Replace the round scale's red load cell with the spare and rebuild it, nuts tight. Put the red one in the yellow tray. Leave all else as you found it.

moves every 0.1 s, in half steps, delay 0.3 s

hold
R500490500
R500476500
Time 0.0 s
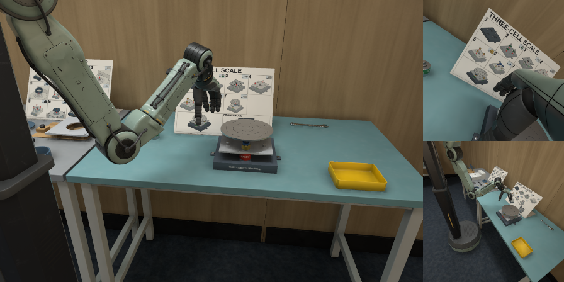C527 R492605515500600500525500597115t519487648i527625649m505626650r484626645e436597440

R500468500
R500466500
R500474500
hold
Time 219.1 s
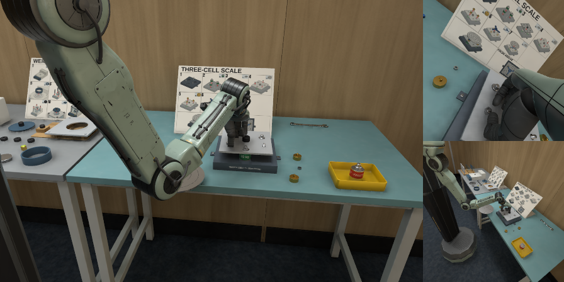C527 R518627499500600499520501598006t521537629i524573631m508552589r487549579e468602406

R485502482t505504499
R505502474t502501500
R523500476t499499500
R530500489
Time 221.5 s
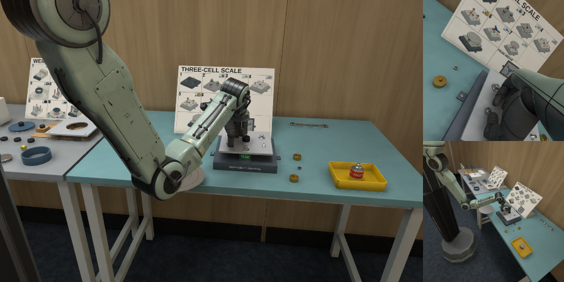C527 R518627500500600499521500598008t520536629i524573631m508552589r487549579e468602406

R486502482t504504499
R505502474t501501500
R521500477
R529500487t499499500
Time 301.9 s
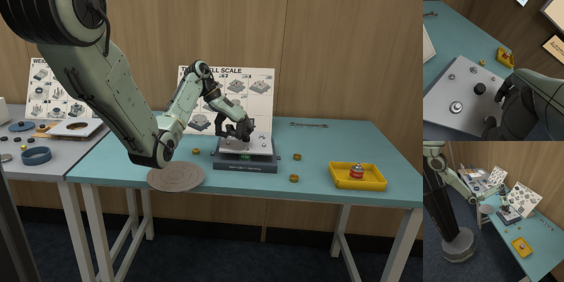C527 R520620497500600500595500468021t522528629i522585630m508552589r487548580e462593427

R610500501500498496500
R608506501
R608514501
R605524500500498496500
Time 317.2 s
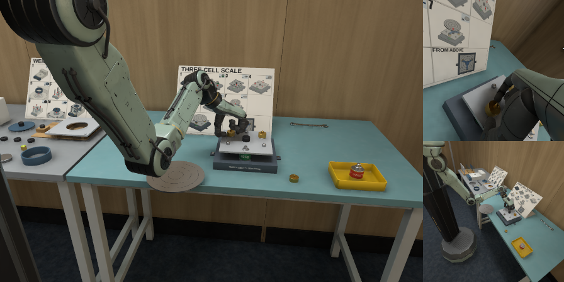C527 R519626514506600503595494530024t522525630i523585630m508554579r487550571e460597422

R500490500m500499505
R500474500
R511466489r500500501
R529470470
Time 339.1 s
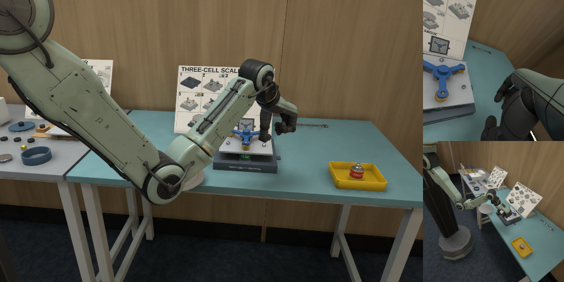C527 R548605466502600505575495566019t522529628i523583630m508552589r487548580e470596393

R501502504498500501500
hold
hold
hold
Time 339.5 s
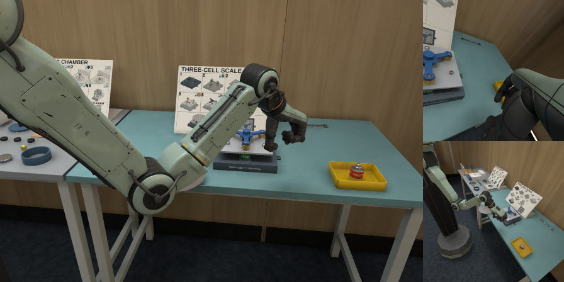C527 R551605450503600505581495559019t522529628i523583630m508552589r487548580e467596386

hold
hold
hold
Rt500500501i500500502
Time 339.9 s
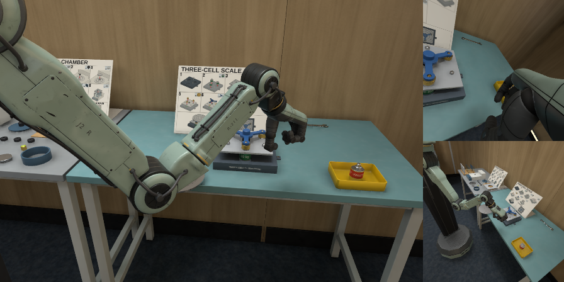C527 R551606451502600504581496559019t522529628i523583630m508552589r487548580e467596387

Rt500495508i499507510m500501509r500499503
Rt500482518i500522518m498512535r499499522
Rt501471519i502535516m497544555r497525555
Rt498465511i504532508m498569548r497566561
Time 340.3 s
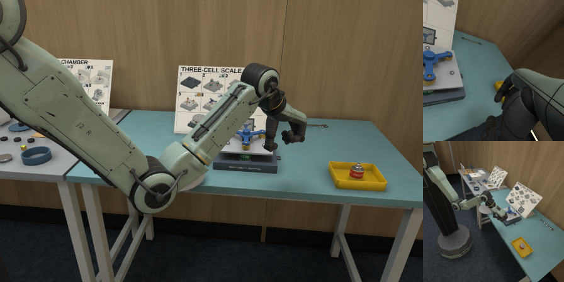C527 R551606451502600504581496559019t522529629i523584631m508552589r487548580e467596387

Ri505516502m499561525r498569542
Rt497488499i503505500m501528505r500550512
Rt499495499i502502500m500511500r500524499
Rr500512498
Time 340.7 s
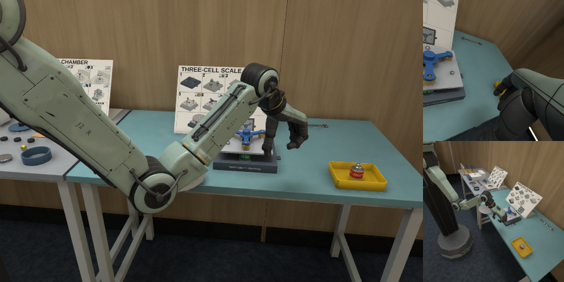C527 R551605451502600504581496559068t523507648i523613650m505576637r485555620e467596387

Rm500505500r500507499
R498500504502498499500t500504501i500497501m500496500r500497500
R493502517505494493500t499507501i500494500m500491499r500492500
R484504533511488488500t499510501i500491500m500489500r500489500
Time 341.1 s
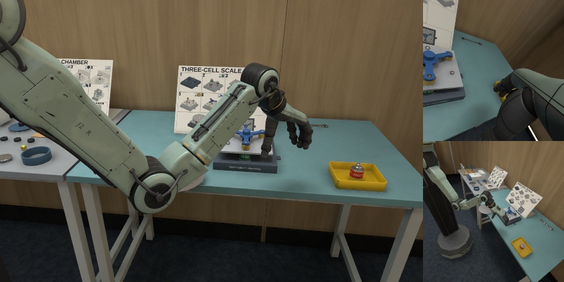C527 R551605451502600504581496559115t520488648i527624650m505624650r484624646e467596387

R469506553517482480500t500511500i500490499m500490500r500489500
R456502568525478473500t500511500i500491500m500490500r500489500
R436496579531474468500t500510500i500490500m500489500r500489500
R419490581535472467500t500510500i500490500m500489500r500489500
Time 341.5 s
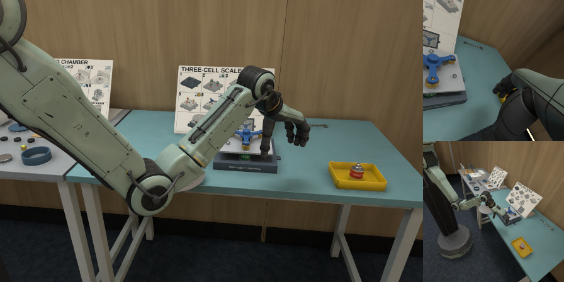C527 R550606453506600507578491562106t520493649i527618651m505618650r484619646e464597386

R405484577536472468500t500511500i500489500m500489500r500489500
R399478570536476471500t500510500i500489500m500489500r500489500
R392474559537478473500t500509500i500489500m500489500r500489500
R385472547537480476500t500509500i500489500m500489500r500489500
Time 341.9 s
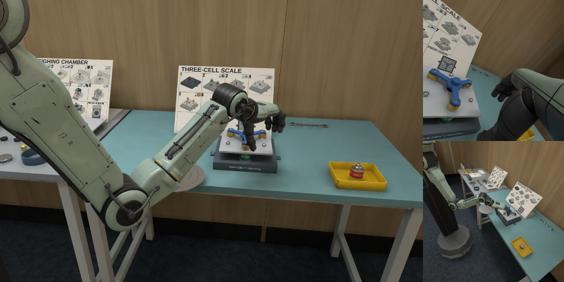C527 R537605472525592532558460570077t520507649i527604650m505604650r484604646e450604381

R381472537537482478500t500509500i500489500m500489500r500489500
R380474527537484484500t500509500i500489500m500488500r500489500
R377476517536484487500t500510500i500489500m500489500r500493500
R380478509535486488500t500511500i500494500m500495500r500495500
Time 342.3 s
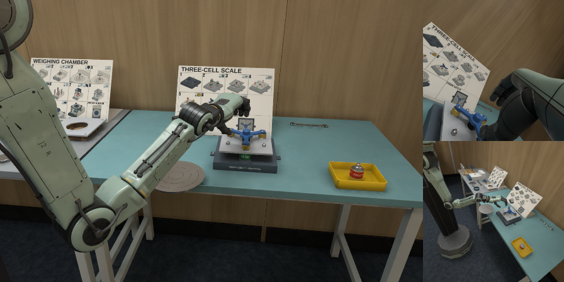C527 R514598487535573558535432564052t520519649i527591650m505590650r484590646e434609372

R391484500530490492500t500503500i500499500r500496500
R400486494527492495500t500505499i500496499m500497499
R396490490526492496500t500502500i500498500m500498500
R384496482528492499500t500503500m500499500
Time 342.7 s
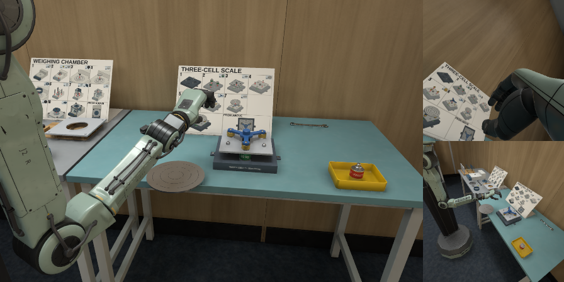C527 R487592492536551579520414546027t520531649i527578650m505577650r484579646e423610359

R381502473530496501500t500508498i500497499m500498499
R390510468525498502500t500501500i501500500m500501500
R403520462521500503500i500501500m500501500
R416532459518504506500i500502501m500501501
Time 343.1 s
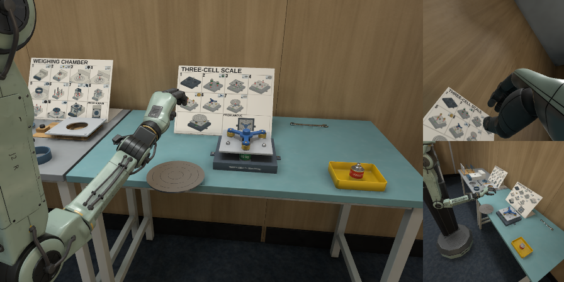C527 R468589490533535588515406531022t520535649i527576650m505575650r484576646e419610347

R431544454515506505500t500499500
R444554451512510505500
R460562448507516505500
R474572446503522503500
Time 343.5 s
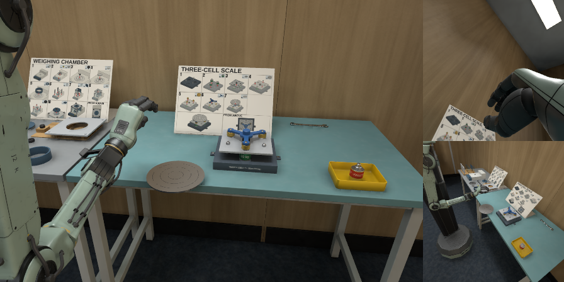C527 R445592482534519592517402514020t520537649i528576650m505576650r484576646e423608337

R490580443500528500500
R504586438495532497500
R519590433490538495500
R530590428489544494500
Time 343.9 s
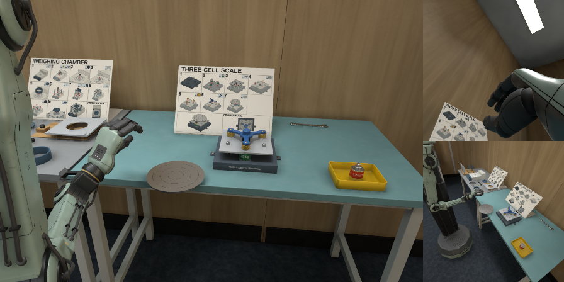C527 R434606469545513588522402503020t520536648i527576650m505576650r484576646e429608336

R533582429488546489500
R534570433487544488500
R532554446488536489500
R522536462491526492500
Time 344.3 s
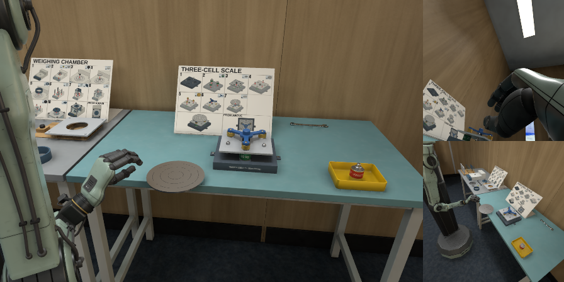C527 R439625453568514572519402501020t520536648i527576650m505576650r484576646e432608341

R512520477495516497500
R505508490497508500500
hold
hold
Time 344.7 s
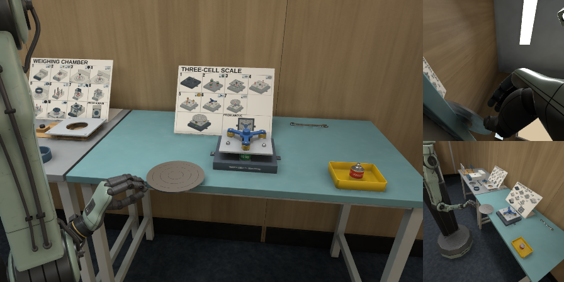C527 R445636441584512552511401505020t520536648i527576650m505576650r484576646e430609346

hold
R516502510
R536504519
R545502524
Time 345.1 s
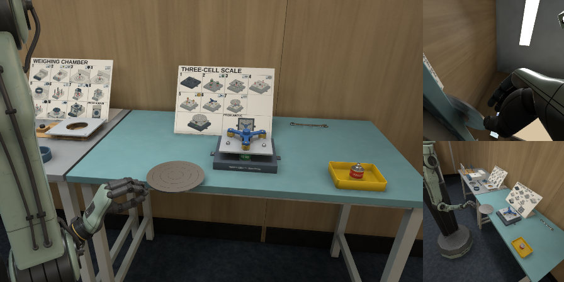C527 R447638438587512547511401506020t520536648i527576650m505576650r484576646e429609346

R548502527
R551502528
R551500528
R551500528
